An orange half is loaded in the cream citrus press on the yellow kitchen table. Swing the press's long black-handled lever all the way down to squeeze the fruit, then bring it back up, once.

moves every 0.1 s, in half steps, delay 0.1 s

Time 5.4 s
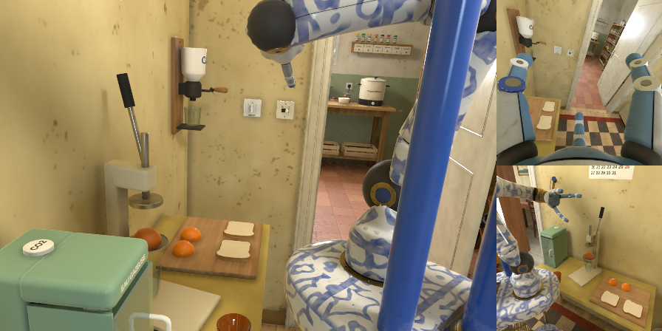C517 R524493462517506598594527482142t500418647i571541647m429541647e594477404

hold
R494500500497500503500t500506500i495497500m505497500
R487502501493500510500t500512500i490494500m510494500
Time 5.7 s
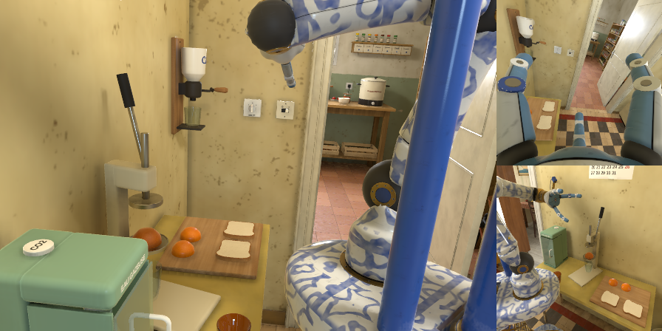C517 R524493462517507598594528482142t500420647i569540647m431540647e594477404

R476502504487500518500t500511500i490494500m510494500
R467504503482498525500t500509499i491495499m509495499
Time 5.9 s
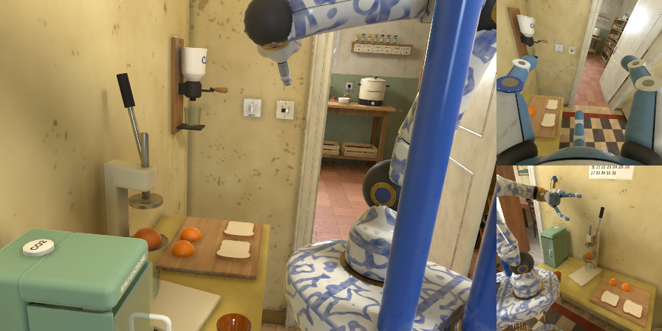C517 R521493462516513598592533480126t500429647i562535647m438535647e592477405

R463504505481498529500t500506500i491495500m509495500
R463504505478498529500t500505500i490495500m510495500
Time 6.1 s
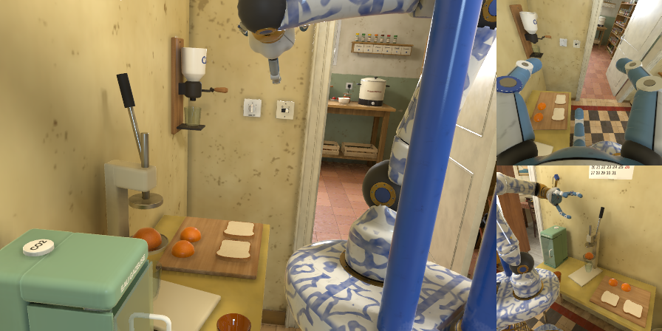C517 R517494462514522597588542478115t500433647i556533647m444533647e590476407

R463504505478498529500t500506500i490494500m510494500
R463504505479498528500t500507500i491495500m509495500
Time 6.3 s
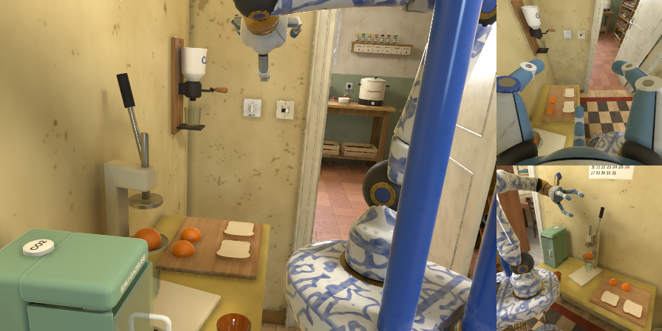C517 R513495463510532594583550474104t500436647i550529647m450529647e588475409

R462506503479498531500t500508500i496498500m504498500
R463506505479498531500t500508500i497498500m503498500
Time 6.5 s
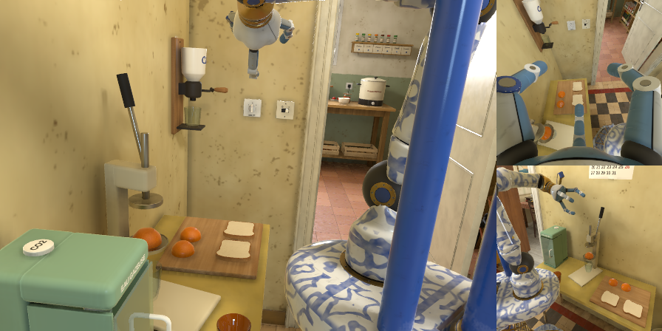C517 R508496463505540591577557471094t500441647i546527647m454527647e586475410

R463504505478498529500t500505500i500499500m500499500
R465504503478498529500t500501500i491495499m509495499
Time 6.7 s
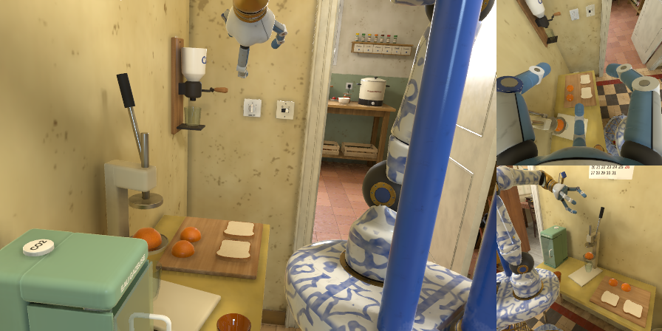C517 R504497464500548588570563466090t500446647i546526647m454526647e585475411

R463506505479498531500t500499500i499499500m501499500
R463506505479496531500t500503500
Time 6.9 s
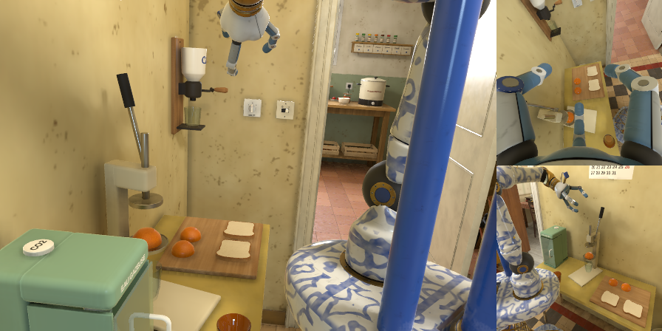C517 R500497464494554584563567461084t500445647i541524646m459524646e585474412

R463506505478496529500
R463504505478498529500i501501500m499501500
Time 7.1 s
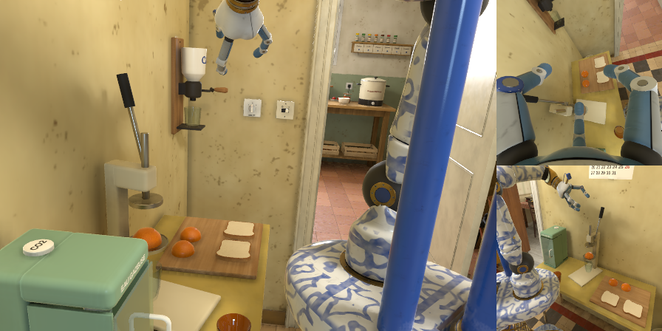C517 R496498465486560579555571456086t500448647i544525647m456525647e584474413

R463504505479498531500
R465506503479498531500
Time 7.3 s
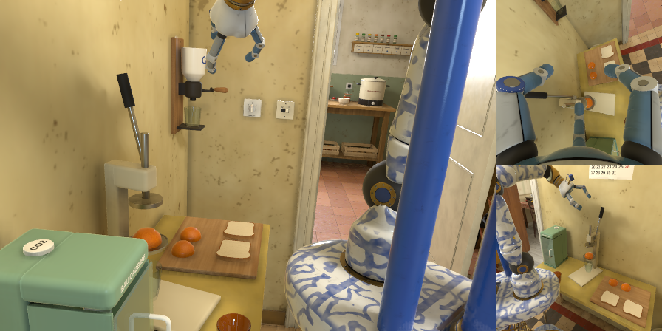C517 R491499465478564574547573450086t500449647i544525647m456525647e584474413

R466506505478498529500
R464506506478498529500
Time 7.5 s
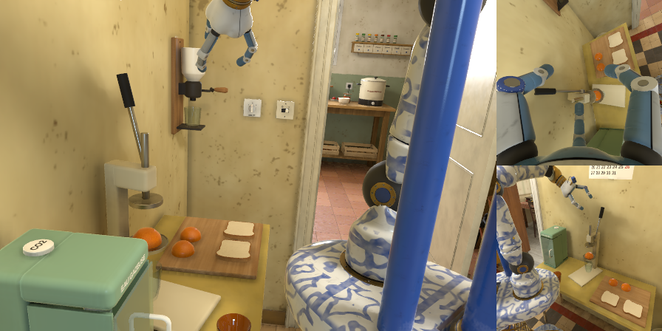C517 R487500465471567568539573444086t500449647i544525647m456525647e584474414

R463506505479498531500
R465506503479498531500
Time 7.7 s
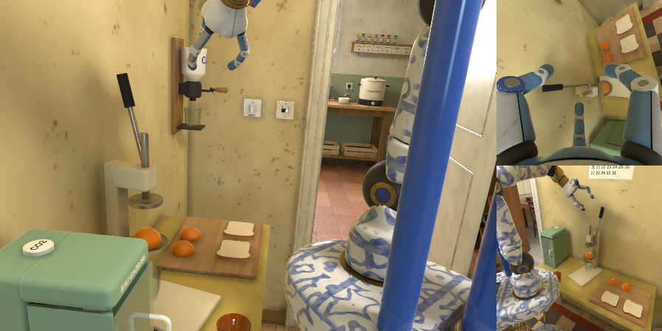C517 R482501466463569562531573439086t500449647i544525647m456525647e584474414

R466506505479498531500
R464506506479498531500
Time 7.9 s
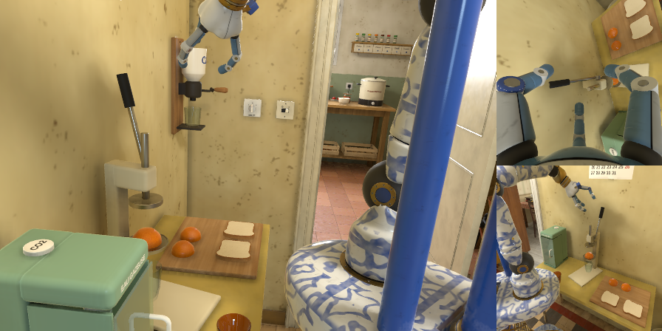C517 R478501466454569557523571433086t500449647i544525647m456525647e585474414

R464508506478498529500
R464508506478498529500
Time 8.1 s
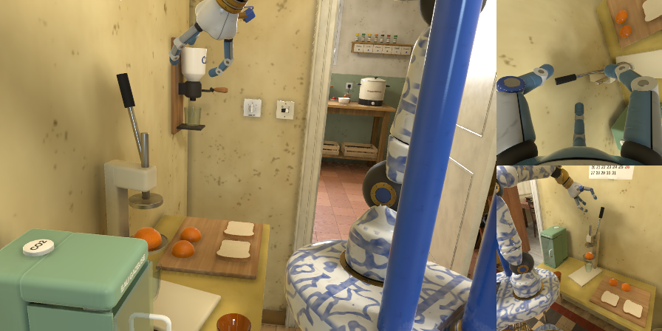C517 R474502467446568551516567427086t500449647i544525647m456525647e585474415

R463508505479498531500
R463510505479498531500
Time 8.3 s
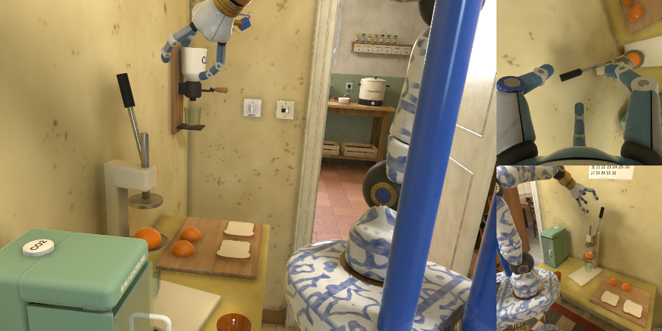C517 R469503467439565545509562422086t500449647i544525647m456525647e585474416

R463508505479498531500
R466508505479498531500
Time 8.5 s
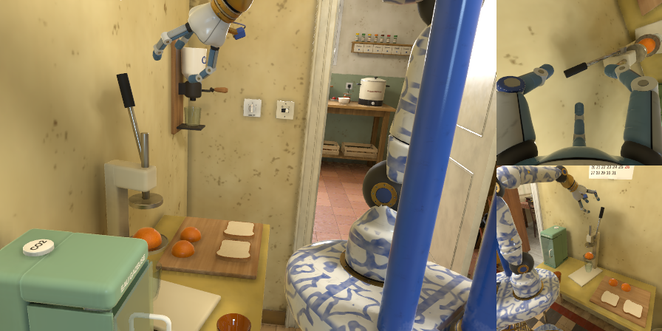C517 R465504468431561540502557418086t500449647i544525647m456525647e585474417

R469510505479498528500
R473508503482498522500
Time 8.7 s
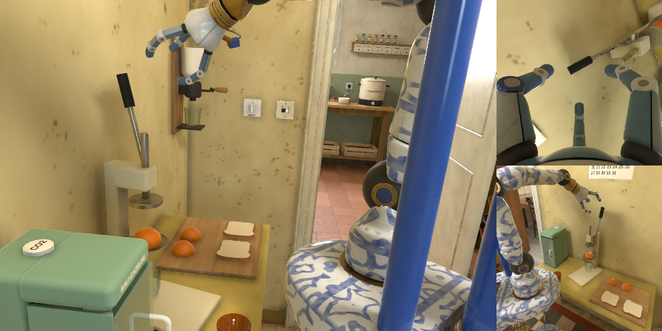C517 R461504468424556535497550413086t500449647i544525647m456525647e584474418

R479506501488498517500
R486504500493498513500
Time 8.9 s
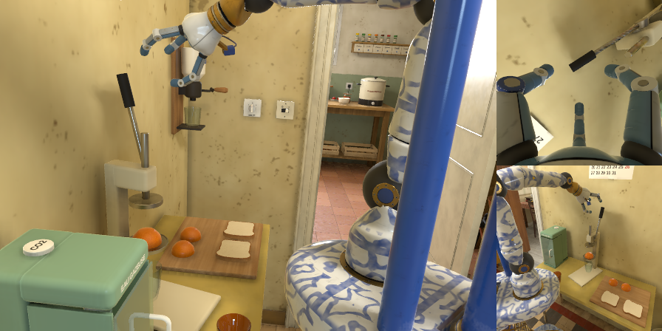C517 R458505468421552531495545411086t500449647i544525647m456525647e584474419

R493504501496500507500
hold
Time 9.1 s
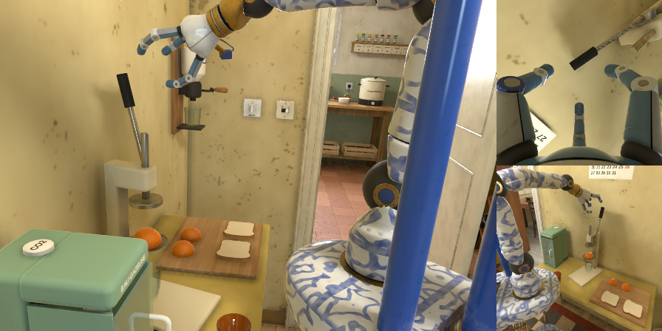C517 R458505468419550530493543410086t500449647i544525647m456525647e584474419

hold
R500498500
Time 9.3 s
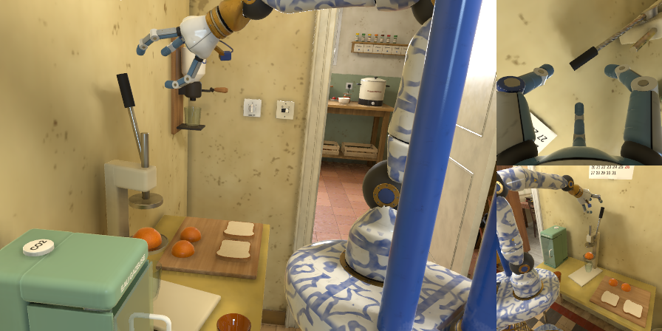C517 R457505468419550530493543410086t500449647i544525647m456525647e584474419

hold
hold
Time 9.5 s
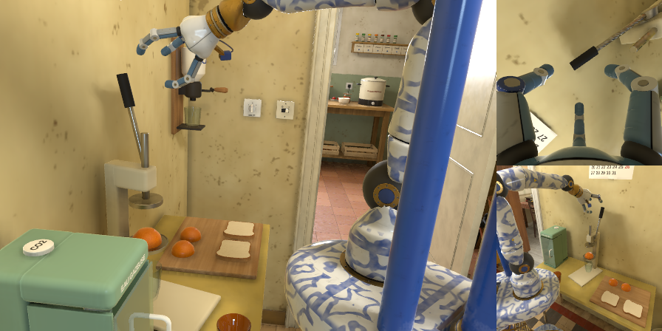C517 R457505468419550530493543410086t500449647i544525647m456525647e584474419

hold
Re501508499
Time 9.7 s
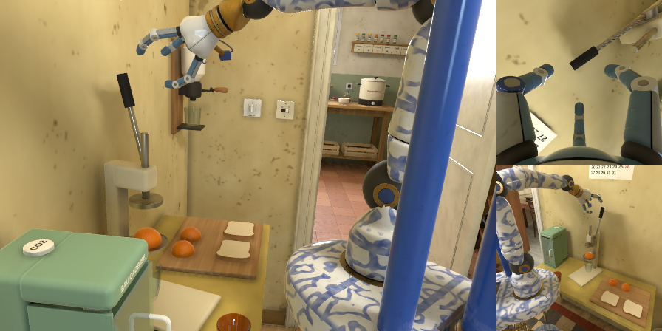C517 R457505468419550530493543410086t500449647i544525647m456525647e584474419

R500498500e500516497
Re501520499
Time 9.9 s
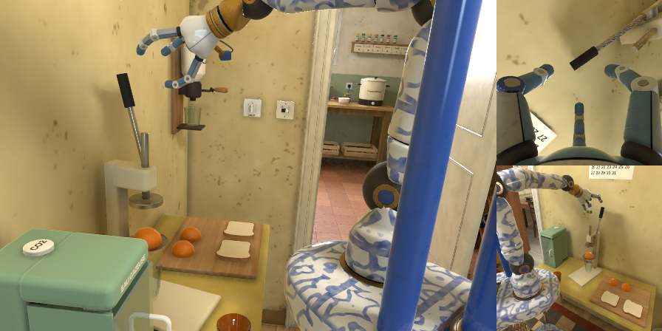C517 R457505468419550530493543410086t500449647i544525647m456525647e584475419

Re500520500
Re500522500
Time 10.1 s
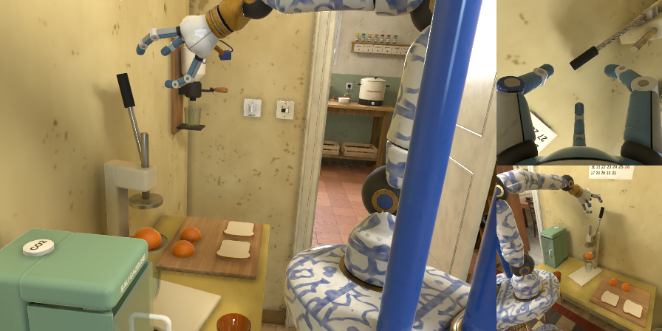C517 R457505468419550530493543410086t500449647i544525647m456525647e584478419

Re500526500
Re499530501
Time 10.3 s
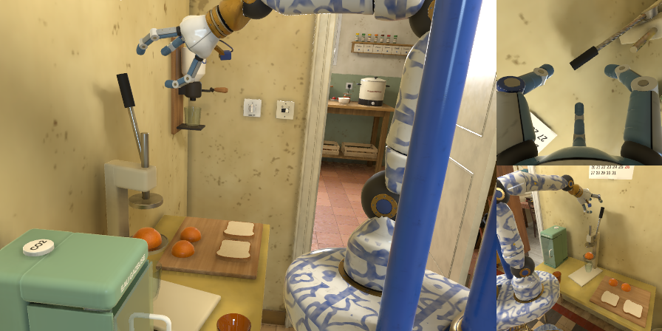C517 R457505468419550530493543410086t500449647i544525647m456525647e583480419

Re497534503
R500498500e496536501
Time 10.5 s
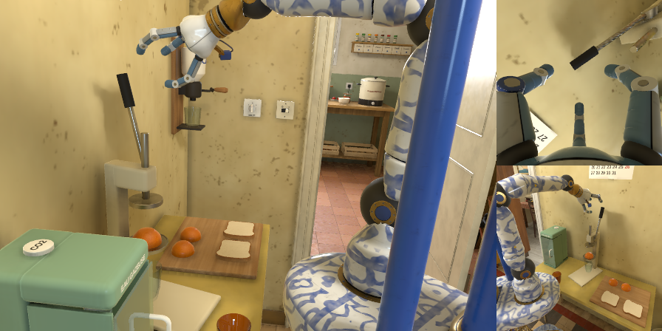C517 R458505468419550530493543410086t500449647i544525647m456525647e583484420

Re494538503
Re493540504
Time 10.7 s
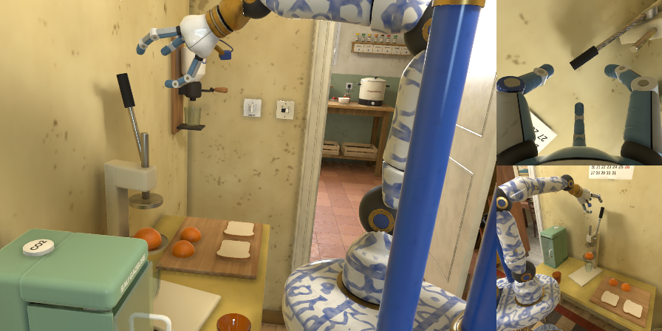C517 R458505468419550531493543410086t500449647i544525647m456525647e583488420

Re493540504
Re491538505
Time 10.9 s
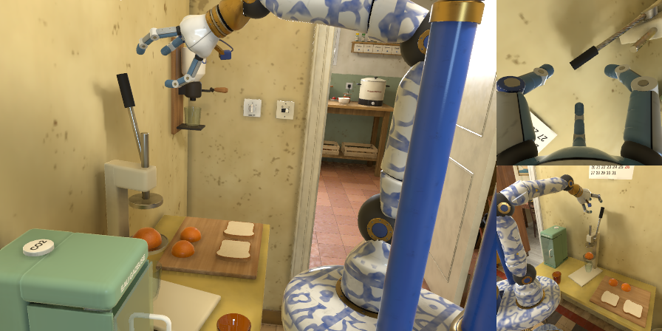C517 R458505468419550531493543410086t500449647i544525647m456525647e582493420

Re491538505
Re490538507
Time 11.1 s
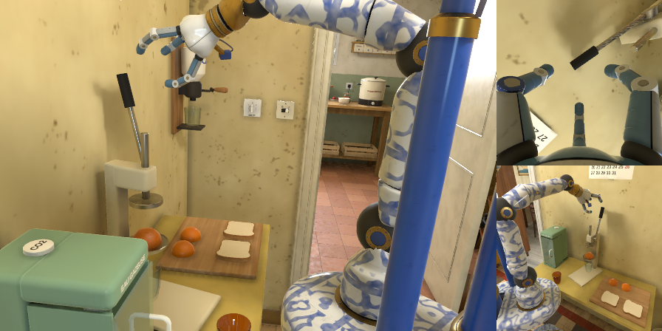C517 R458505468419550531493543410086t500449647i544525647m456525647e581497421

R499500501e488540508
Re487540507
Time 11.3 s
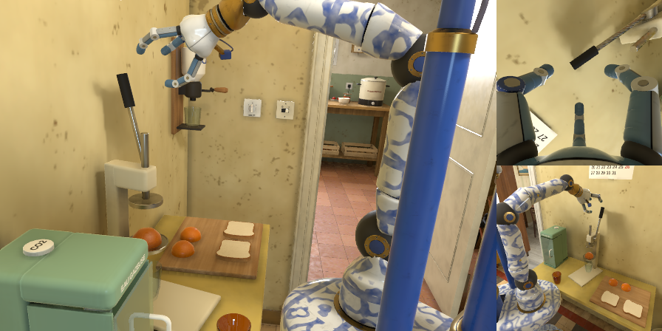C517 R458505468419551531493543410086t500449647i544525647m456525647e579502422

R499498501501498501500e487540507
R499498499e487540510
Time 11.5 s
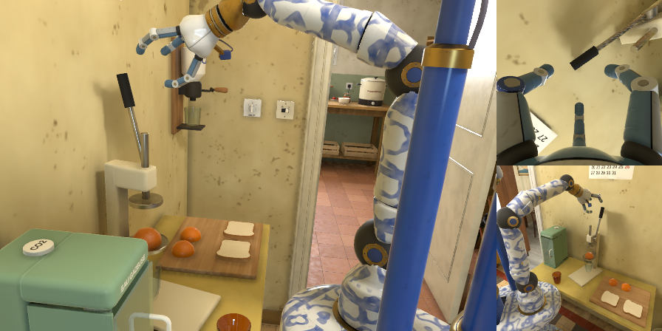C517 R457505468419550530493544410086t500449647i544525647m456525647e578506423

Re486540511
Re483540511
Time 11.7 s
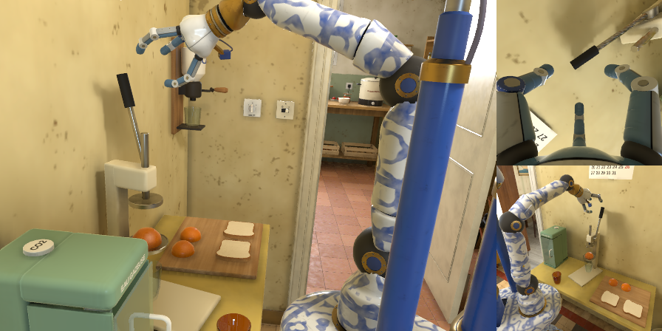C517 R457505468419550530494544410086t500449647i544525647m456525647e576511424

Re481540512
Re478540512
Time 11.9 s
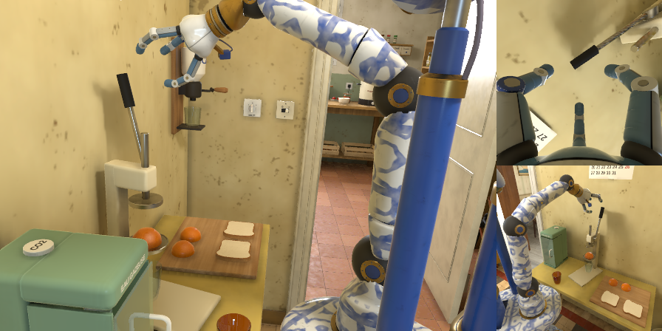C517 R457505468419550530494544410086t500449647i544525647m456525647e574515425

Re477542514
Re476544515
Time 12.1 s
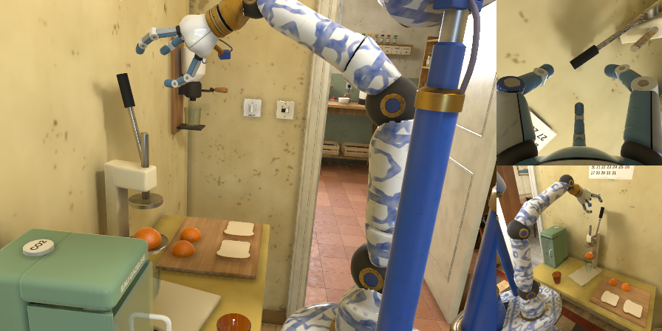C517 R458505468419550530493544410086t500449647i544525647m456525647e571520427

R499502499e477538514
Re480528511
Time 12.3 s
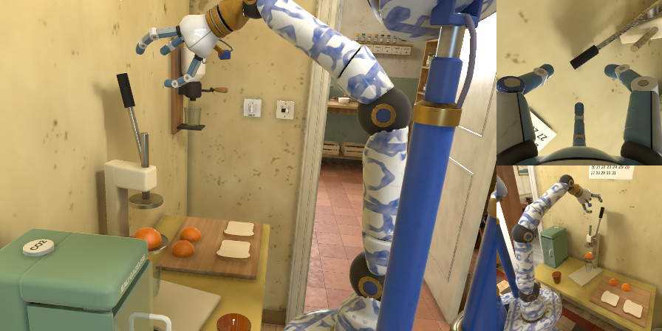C517 R458505468419550530493544410086t500449647i544525647m456525647e569524429

Re484522509
Re487518507
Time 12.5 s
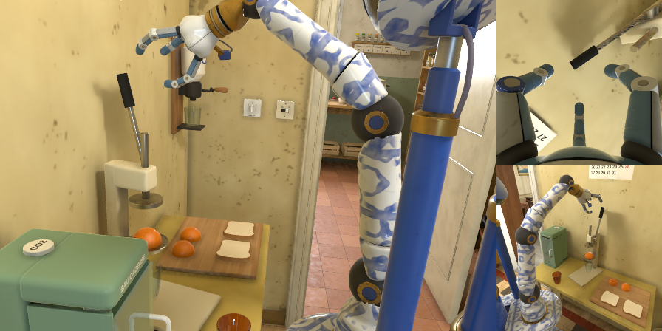C517 R457505468419550530493544410086t500449647i544525647m456525647e567527430

hold
Re493510504
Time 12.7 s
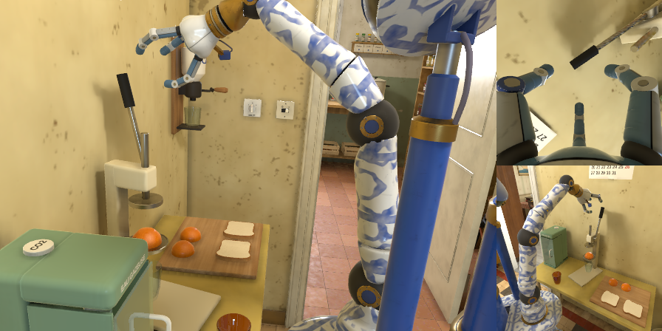C517 R457505468419550530493543410086t500449647i544525647m456525647e566528430

hold
hold
